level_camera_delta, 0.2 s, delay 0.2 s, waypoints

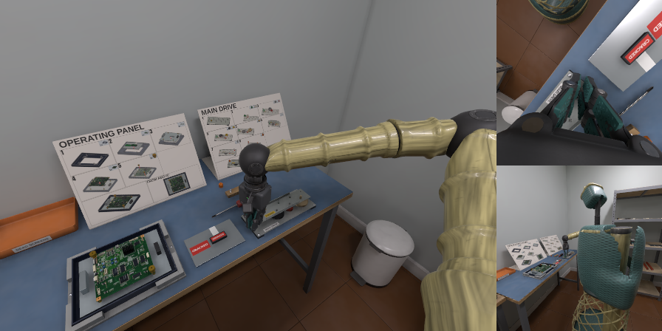R 19 552 473, 0 100 -1, -83 1 56, 8. Base. Head -20 35. Camera 606, 0 58 81, 100 0 0

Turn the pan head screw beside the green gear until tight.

R493500510500595500492 B500500500
